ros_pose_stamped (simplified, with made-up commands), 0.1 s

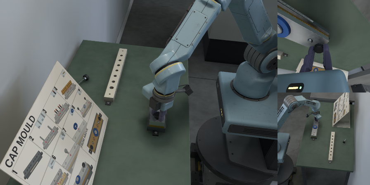R 442 345 70, 0 1 -100, -71 70 0, 24. Camera 470 983 724, 6 -75 -66, -99 -12 5
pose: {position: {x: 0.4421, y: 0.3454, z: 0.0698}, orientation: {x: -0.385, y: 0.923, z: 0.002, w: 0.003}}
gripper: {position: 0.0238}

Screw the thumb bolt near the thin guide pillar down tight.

pose: {position: {x: 0.4463, y: 0.3468, z: 0.0688}, orientation: {x: -0.141, y: 0.990, z: 0.001, w: 0.003}}
gripper: {position: 0.0002}
